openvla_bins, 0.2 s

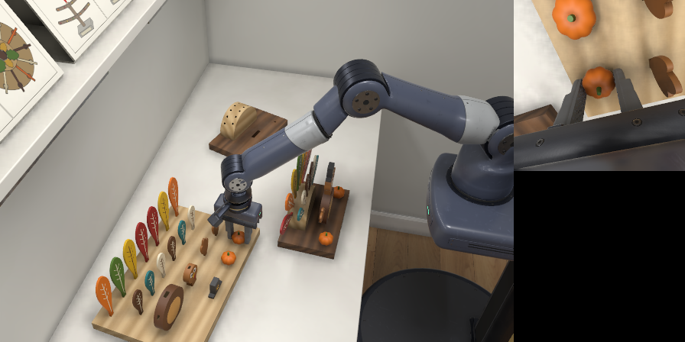R -46 168 1371, 0 73 69, -94 -24 26, 36. Base. Camera 1096, 0 -74 -68

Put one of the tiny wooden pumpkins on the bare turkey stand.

128 118 118 128 128 128 0 128 128 128
